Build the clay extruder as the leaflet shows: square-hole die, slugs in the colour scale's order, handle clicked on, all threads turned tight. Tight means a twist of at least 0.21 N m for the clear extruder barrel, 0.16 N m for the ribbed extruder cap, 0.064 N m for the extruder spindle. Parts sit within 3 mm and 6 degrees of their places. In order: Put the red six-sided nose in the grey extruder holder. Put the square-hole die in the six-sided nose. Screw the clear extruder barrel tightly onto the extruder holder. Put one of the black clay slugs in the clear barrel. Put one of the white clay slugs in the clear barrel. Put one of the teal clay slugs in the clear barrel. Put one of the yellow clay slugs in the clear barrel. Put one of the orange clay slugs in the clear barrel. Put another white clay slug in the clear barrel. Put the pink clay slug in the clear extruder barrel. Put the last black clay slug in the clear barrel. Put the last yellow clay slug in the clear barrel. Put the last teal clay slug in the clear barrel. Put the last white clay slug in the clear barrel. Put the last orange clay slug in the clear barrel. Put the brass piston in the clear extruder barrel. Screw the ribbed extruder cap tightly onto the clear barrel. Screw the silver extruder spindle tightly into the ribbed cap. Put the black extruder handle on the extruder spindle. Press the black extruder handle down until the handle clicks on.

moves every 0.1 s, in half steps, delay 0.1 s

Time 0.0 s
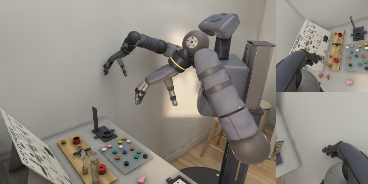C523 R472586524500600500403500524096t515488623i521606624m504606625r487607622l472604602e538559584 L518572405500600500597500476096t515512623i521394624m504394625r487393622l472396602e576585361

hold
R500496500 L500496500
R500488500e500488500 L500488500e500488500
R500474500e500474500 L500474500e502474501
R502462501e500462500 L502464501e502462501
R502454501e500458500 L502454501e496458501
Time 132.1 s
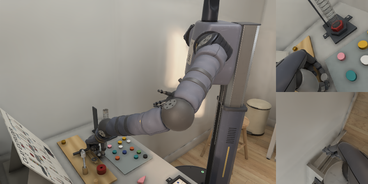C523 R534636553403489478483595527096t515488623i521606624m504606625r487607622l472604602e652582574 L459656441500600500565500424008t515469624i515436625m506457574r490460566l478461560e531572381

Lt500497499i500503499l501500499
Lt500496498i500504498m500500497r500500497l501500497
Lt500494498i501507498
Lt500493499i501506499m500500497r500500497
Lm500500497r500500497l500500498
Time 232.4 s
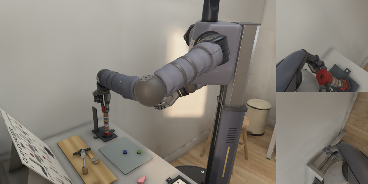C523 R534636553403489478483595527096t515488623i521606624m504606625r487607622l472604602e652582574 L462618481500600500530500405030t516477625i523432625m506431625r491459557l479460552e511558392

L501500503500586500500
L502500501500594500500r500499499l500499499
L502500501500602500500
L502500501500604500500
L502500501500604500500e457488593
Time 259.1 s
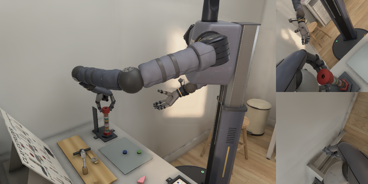C523 R534636553403489478483595527096t515488623i521606624m504606625r487607622l472604602e652582574 L462618481501600500412501453031t515477624i524431625m506432625r490457556l478458551e497561423

hold
Lt501492498i499504499m500503499
L501500498500502500500t500499500i500501500m500501500
Lt500501500i500499500m500499500
L500500500500492500500t500502500i500497500m500497500
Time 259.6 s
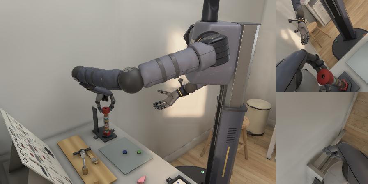C523 R534636553403489478483595527096t515488623i521606624m504606625r487607622l472604602e652582574 L462618481500600500412500453032t515478624i524431625m506431625r490457556l478458551e497560423

L499500502499458502500t500503500i500496500m500496500
L500502500499422502500t500506500i500494500m500493500r500501501l500501501
L501500498502402501500i500494500m500493500r500500503l500501504e541512406
L499498497502398501500r500501505l500501503
L498498499502398501500r500503505l501502506
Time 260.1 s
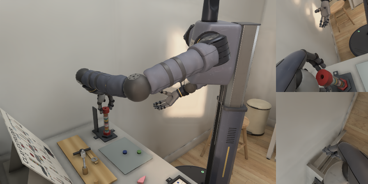C523 R534636553403489478483595527096t515488623i521606624m504606625r487607622l472604602e652582574 L462619481500600499452499412046t515484624i524424625m506423625r490457558l478459553e502563410

L499498502502400501500i500499500m500499500r500502506l500500503e541490429
L501498503502408501500r500500503l500500503
L501498503502416501500r500500503l500500502
L500500500502420501500r500500502l501501502e522502473
L500500500502422501500l501500501
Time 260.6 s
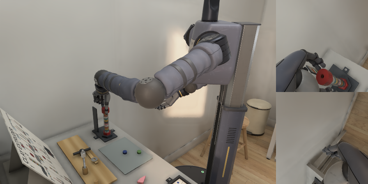C523 R534636553403489478483595527096t515488623i521606624m504606625r487607622l472604602e652582574 L462618481500600499535499406048t515485624i524422625m506422625r490459564l478460558e512561393

L500500500500422500500l501500501
L499498502500416500500
L497500501500410500500
L496500500500406500500
L498500499500402500500
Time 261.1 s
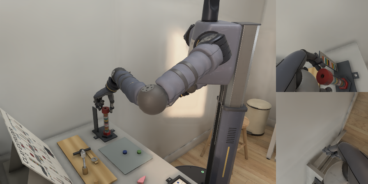C523 R534636553403489478483595527096t515488623i521606624m504606625r487607622l472604602e652582574 L462618481501600500591499457048t515485624i524422625m506422625r490459566l479461559e514566393

L498500499499398502500e472538571
L500500500499400502500
L500500500498428499500
L500502500498468499500
L501500498
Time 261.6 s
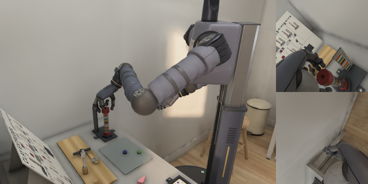C523 R534636554403489478483595527096t515488623i521606624m504606625r487607622l472604602e652582574 L462618481500600501594500533048t515485624i524422625m506422625r490459566l479461559e508576410

L503500499498500499500
hold
L500500500t500498500i500501500m500502500
Lt500495500i500505500m500505500
hold
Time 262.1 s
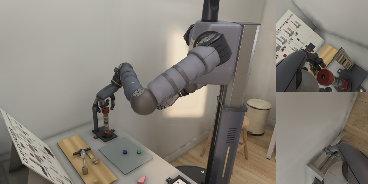C523 R534636554403489478483595527096t515488623i521606624m504606625r487607622l472604602e652582574 L462618481500600500594500534047t515485624i524423625m506423625r490459566l479461559e508576411

Lt500495500i500505500m500505500
Lt500496500i500504500m500505500
Lt500496500i500504500m500505500
Lt500496500i500504500m500505500
Lt500499500i500499500m500505500
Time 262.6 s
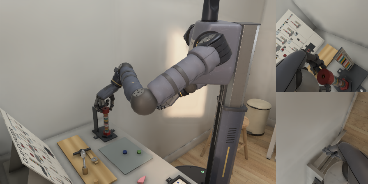C523 R534636553403489478483595527096t515488623i521606624m504606625r487607622l472604602e652582574 L462618481500600500594500534034t515479625i524429625m506431625r490459566l479461559e508576411

Lt500498500i500501500m500501500
Lt501490498i499504499m500503498r500500499l500500499
Lt501483496i499508498m500506497r500500497l500500497
Lt501487497i499506499m500505498
Lt501487497i499507499m500506498r500500497
L500500500500526500500t501486497m500507498r500500497l501499498
L499500502500562500500l501499498e513474446
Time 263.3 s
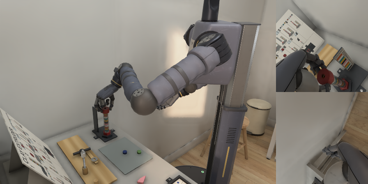C523 R534636553403489478483595527096t515488623i521606624m504606625r487607622l472604602e652582574 L462618481500600500595500532031t515476624i524430625m506432625r490459562l479461557e508576411

L500500500500582500500t501484496i499508498r500500497l501499498
L501502498500588500500t501482495i499509497m500508497l500500498
L500500500501588498500t501480495i499510498m500509497r500499497l500500498
L502500501501588498500i499510498l500500498e516460452
L502502501500588500500t501481495r500499498l500499498
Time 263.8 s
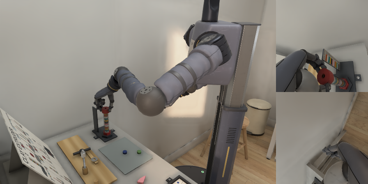C523 R534636553403489478483595527096t515488623i521606624m504606625r487607622l472604602e652582574 L462618481501600499591499458030t516476624i524430625m506432625r490459558l479460553e513569396

L502502501500586500500t499481495r500499498
L500500500503562499500e495466491
L500500500503528499500t494481494r499499499l500499499
hold
L502500501500502500500
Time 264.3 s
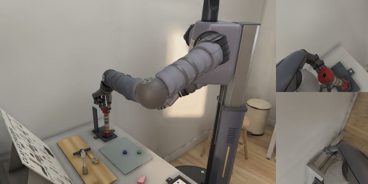C523 R534636553403489478483595527096t515488623i521606624m504606625r487607622l472604602e652582574 L462618481500600500558500419029t521476624i524430625m506433625r490458556l478458551e513560391

Lt491481494i499511497
L502500501500512500500
L502502501500526500500t490481494
L500500500500524500500
L500500500
L502500501500506500500t490481495m501507498
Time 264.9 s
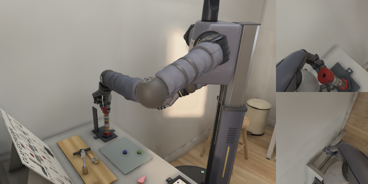C523 R534636553403489478483595527096t515488623i521606624m504606625r487607622l472604602e652582574 L462618481500600500548500412029t520476624i524430625m506433625r490458556l478458551e513559391

L502500501
Lt489481495
Lt492482495i499510498
Lt501493498i499505499m500502499
Lt508502500i500499500m499499500
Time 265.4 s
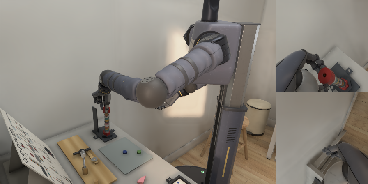C523 R534636553403489478483595527096t515488623i521606624m504606625r487607622l472604602e652582574 L462618481500600500546500411027t511474624i524430625m506434625r490458556l478458551e513559391

Lt508503500i500498500m499497500
Lt506504500i500497500m499496500
Lt503504500i500496500m500495500
Lt500507500i500493500m500491500r500501502l500501502
L500488500t498506501i500496500m501492501r500501504
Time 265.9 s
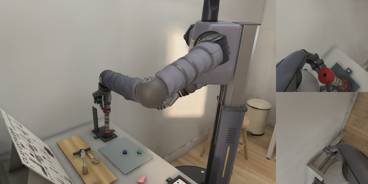C523 R534636553403489478483595527096t515488623i521606624m504606625r487607622l472604602e652582574 L462618481500600500546500411036t519479624i524426625m505430625r490458556l478458551e513559391

L500470500t497504501r501503505l501502506
L496458485i499500500r500501506l500501503
L493456459t498500500m500499500r500500504l501502504
L487474430m500499500r500499503l501501503
L483502405r500500502e540484455
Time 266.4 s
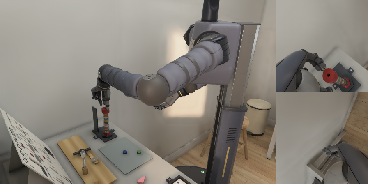C523 R534636554403489478483595527096t515488623i521606624m504606625r487607622l472604602e652582574 L461611477500600500546500411048t516485625i524422625m506422625r490460563l478460556e514556388

L481522393r500500502
L480524390l500500501
L481524393r500500501l500500501
L481524393
L480524390498500499500
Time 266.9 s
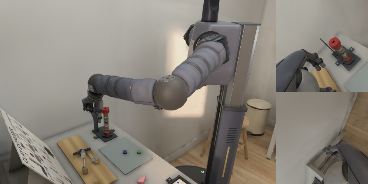C523 R534636553403489478483595527096t515488623i521606624m504606625r487607622l472604602e652582574 L456615450500600500546500411048t515485625i523422625m506422625r490459566l479461559e526554377

L480524390
L482524396e520496487
L482522400
L485516420
L490512442
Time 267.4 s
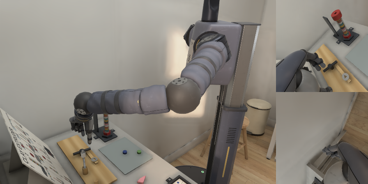C523 R534636553403489478483595527096t515488623i521606624m504606625r487607622l472604602e652582574 L451621421500600500546500411048t515485625i523422625m506422625r490460566l479461559e532554373

L493506468
hold
L500502500
hold
Lt500499500i500501500m500501500
Lt500495500i500505500m500505500
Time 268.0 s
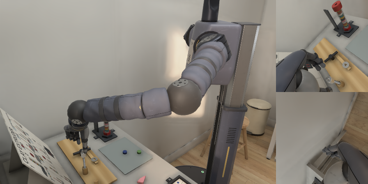C523 R534636553403489478483595527096t515488623i521606624m504606625r487607622l472604602e652582574 L450623413500600500546500411048t515485625i523422625m506422625r490460566l479461559e532555373

L499502502
L499504502t500495500i500505500m500505500
L500506500t500495500i500505500m500505500
L500512500i500505500m500505500
L499520502t500499500i500501500m500501500
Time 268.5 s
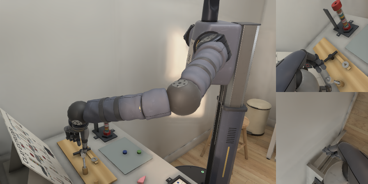C523 R534636553403489478483595527096t515488623i521606624m504606625r487607622l472604602e652582574 L450624413500600500546500411035t516478625i523429625m506429625r490460566l479461559e532556373

L499526502t500493499i500503500m500503499r500500499l500500499
L500528500t499499500i501500500m500501500r500500501l500500501
L500524500t500492498i500504499m500505499r500500499l500500499
L500518500t500501500i501500500m500500501r500500501l500500501
L500510500t500501500i500499500m500499500
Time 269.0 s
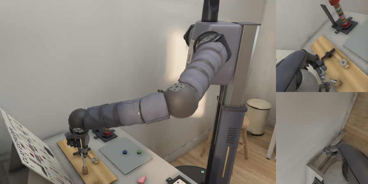C523 R534636553403489478483595527096t515488623i521606624m504606625r487607622l472604602e652582574 L449630413500600500546500411025t515473624i524433625m506433625r490460566l478461559e531558375

L502504501
Li500499500
L500500500
hold
Lt500496500i500504500m500504500
hold
Lt500496500i500504500m500504500
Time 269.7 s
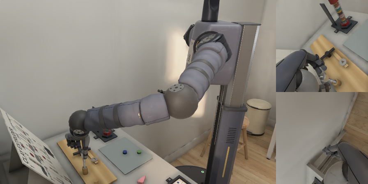C523 R534636553403489478483595527096t515488623i521606624m504606625r487607622l472604602e652582574 L450631413500600500546500411028t515474624i524432625m506432625r490460566l478461560e531559375

Lt500496500i500504500m500505500
Li500504500
Lt500497500i500504500m500505500
Lt500496500i500505500m500505500
Li500505500m500505500
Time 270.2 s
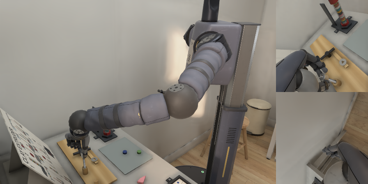C523 R534636553403489478483595527096t515488623i521606624m504606625r487607622l472604602e652582574 L450631413500600500546500411015t515469624i524438625m506439625r490460566l478461560e531559375

Lt500501500i500505500m500499500
Li500505500
Li499505500
Lt500498500i499502500m500501500
Lt500493498i499501499m500504499r500500499l501500499
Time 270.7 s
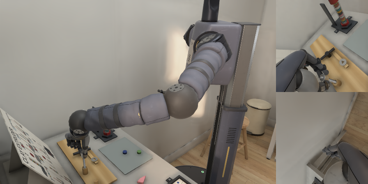C523 R534636553403489478483595527096t515488623i521606624m504606625r487607622l472604602e652582574 L450631413500600500546500411013t515470625i524445626m506439626r490460566l478461560e531559375

Lt500491498i499501499r500500497l501500497
L500490500m500504498
L500472500t500493498i499503499m500505498r500500497
L500446500500496500500t500492498i500504499m500506498r500500497l501500497
L502426501500490500500t500491497i500504498m500506497r500500497
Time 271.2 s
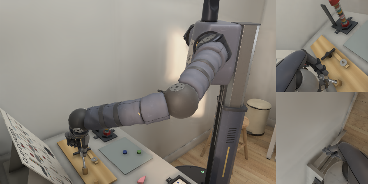C523 R534636553403489478483595527096t515488623i521606624m504606625r487607622l472604602e652582574 L450629413500600500546500411009t516467624i523446625m506439626r490460563l479461557e531558374

L504420511500480500500t500490497m500507497r500500497e519462480
L505426527500474500500i499503499r500500497l500500498e518460482
L509442546500468500500t500489497m499508497l500500498
L511460565500464500500t500488497i499503499r500499497l500499498
L513468579500464500500t501487496i499504498m499509496
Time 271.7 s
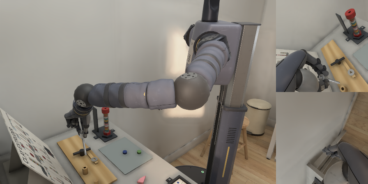C523 R534636553403489478483595527096t515488623i521606624m504606625r487607622l472604602e652582574 L451610418500600499562500422008t516466624i523447625m506440625r490460559l479461554e536549370

L514468587503464499500l500499499
L515466589503462499500t500487496m500510496r499499499l500499499
L516468590500462500500
L515466589500462500500
L515466589502462501500i499504499r500499499l500499499
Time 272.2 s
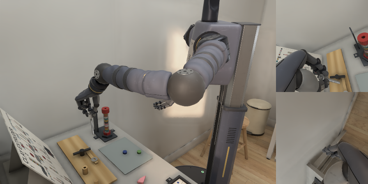C523 R534636553403489478483595527096t515488623i521606624m504606625r487607622l472604602e652582574 L455602441500600499585500447007t516466624i523448624m506440626r490459557l479459552e532548372

L515466589500462500500
L516468587500462500500e429498559
L515468589500462500500
L516468590501462498500
L515470580501462498500
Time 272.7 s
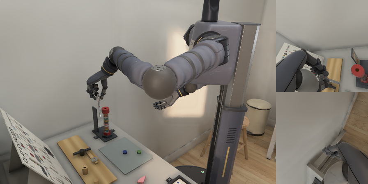C523 R534636553403489478483595527096t515488623i521606624m504606625r487607622l472604602e652582574 L459593465500600500598500479007t516466624i523448625m506440626r490458556l478458551e515548385

L511476565500466500500
L509492546500474500500
L508510530500482500500
L504516515500490500500
hold
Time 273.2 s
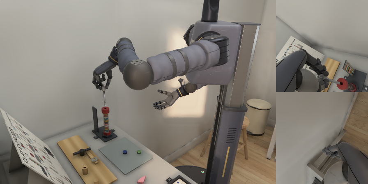C523 R534636554403489478483595527096t515488623i521606624m504606625r487607622l472604602e652582574 L462589481500600500600500507007t516466624i523448625m506440626r490458556l478458551e502549403

hold
L500500500500500500500
L500500500
Le498480499
Le496458498
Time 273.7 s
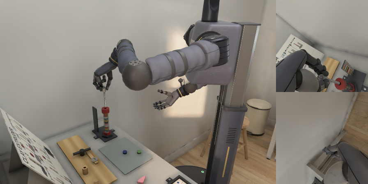C523 R534636553403489478483595527096t515488623i521606624m504606625r487607622l472604602e652582574 L462590482500600500600500508007t516466624i523448625m506440626r490458556l478458551e502550404

Le496444498
Li500503499m500510495r500499499e496440498
Le498438504
Le499442506
Le500460504
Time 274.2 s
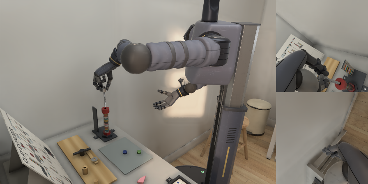C523 R534636553403489478483595527096t515488623i521606624m504606625r487607622l472604602e652582574 L462590481500600500600500508007t516466624i524448625m506440625r490457556l478458551e501536404

hold
hold
hold
L501504503496500500500
L502508505493500501500
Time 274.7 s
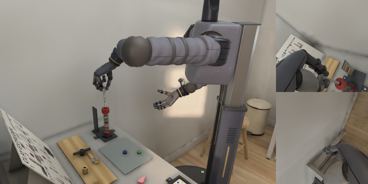C523 R534636553403489478483595527096t515488623i521606624m504606625r487607622l472604602e652582574 L462590481500600500600500508007t516466624i524448625m507440625r490457556l478458551e501531404

L502510505
L501510503
L500508500
hold
hold
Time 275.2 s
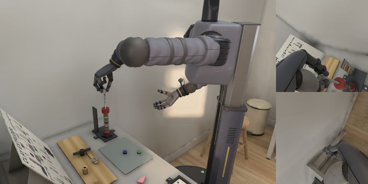C523 R534636553403489478483595527096t515488623i521606624m504606625r487607622l472604602e652582574 L462593482500600497600501508007t516466624i524448625m507440625r490457556l478458551e500532406

L500498500
hold
hold
L501498498
Li499501499m499511495
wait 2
L500502500
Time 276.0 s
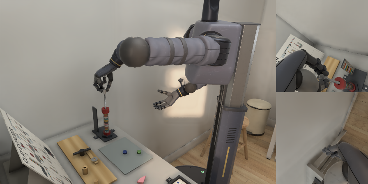C523 R534636553403489478483595527096t515488623i521606624m504606625r487607622l472604602e652582574 L462592482500600497600501508007t516466624i523448624m506440625r490457556l478458551e500532406

L498506499
L498508499498500499500
L500506500
hold
hold
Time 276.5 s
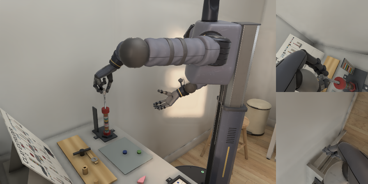C523 R534636553403489478483595527096t515488623i521606624m504606625r487607622l472604602e652582574 L462594482500600496600500508007t516466624i523447624m506440625r490457556l478458551e500533406

hold
L500500500t500493498i500501500m500506498
Lt501500500i500501500m500501500
Lt500502500i500498500m500499500
Lt500503500i500497500m500497500
L501500498502500501500t499503500i500495500m500496500
L500498496504500500500t499507500i500488501m500492500r500501502l500501501
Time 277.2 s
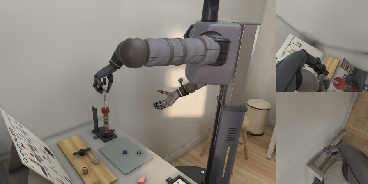C523 R534636553403489478483595527096t515488623i521606624m504606625r487607622l472604602e652582574 L462594482500600496600500508012t516469624i524445625m506438626r490457556l478458551e500533406

L499498493505500498500i500488501m500494500r500503503l501503503
L501500494504500500500r500502506l501502505
L501500498m500499499r500501504
Li500498500r500500503l500500503
Lr500499504l500499503
